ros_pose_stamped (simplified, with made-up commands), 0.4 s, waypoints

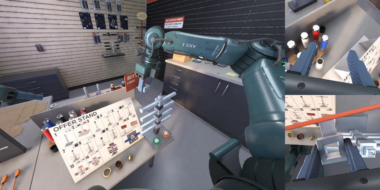R 472 -202 403, 18 9 -98, 43 -90 -1, 40. L 586 249 403, 56 -50 -67, -66 -75 1, 54. Base. Head -23 34. Camera 111 -35 625, 76 -33 -56, -40 -92 0
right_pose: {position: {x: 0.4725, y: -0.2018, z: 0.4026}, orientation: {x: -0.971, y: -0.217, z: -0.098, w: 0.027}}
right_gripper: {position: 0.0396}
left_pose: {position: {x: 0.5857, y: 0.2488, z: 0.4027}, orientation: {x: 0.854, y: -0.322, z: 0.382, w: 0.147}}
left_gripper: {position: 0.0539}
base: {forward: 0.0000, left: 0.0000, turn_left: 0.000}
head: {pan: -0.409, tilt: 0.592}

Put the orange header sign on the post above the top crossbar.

right_pose: {position: {x: 0.4721, y: -0.2017, z: 0.4032}, orientation: {x: -0.971, y: -0.217, z: -0.098, w: 0.026}}
right_gripper: {position: 0.0000}
left_pose: {position: {x: 0.5852, y: 0.2491, z: 0.4030}, orientation: {x: 0.854, y: -0.321, z: 0.383, w: 0.146}}
base: {forward: 0.0148, left: 0.0438, turn_left: -0.128}
head: {pan: -0.407, tilt: 0.592}
